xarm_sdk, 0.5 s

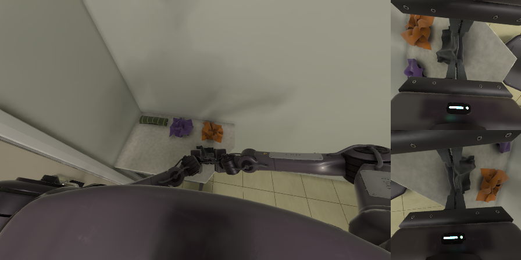R 401 -50 859, 43 28 -86, 86 16 48, 3. L 387 23 859, 50 -15 -85, -86 -16 -48, 3. Base. Head 9 57. Camera 124 10 1562, 53 8 -84, 15 -99 0
right.set_servo_cartesian([401.2, -49.9, 858.9, 150.8, -9.9, 106.2])
right.set_gripper_position(20)
left.set_servo_cartesian([387.2, 23.1, 858.6, -150.7, -12.3, -86.2])
left.set_gripper_position(22)
base.move(0.0, 0.0, 0.0)
head.move(8.7, 57.2)

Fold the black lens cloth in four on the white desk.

right.set_servo_cartesian([409.9, -46.6, 890.3, 149.6, -9.7, 105.5])
right.set_gripper_position(14)
left.set_servo_cartesian([397.8, 26.6, 890.2, -149.3, -12.2, -87.6])
left.set_gripper_position(0)
